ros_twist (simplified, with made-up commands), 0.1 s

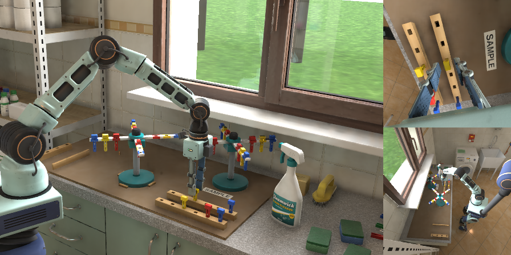R 553 -163 985, 0 1 -100, 94 33 0, 36. Base. Camera -347 -1251 1695, 59 74 -33, 79 -61 4

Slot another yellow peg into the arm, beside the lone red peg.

twist: {linear: {x: 0.000, y: 0.000, z: 0.000}, angular: {x: 0.00, y: 0.00, z: 0.00}}
gripper: {position: 0.000}
cmd_vel: {linear: {x: 0.000, y: 0.000}, angular: {z: 0.00}}
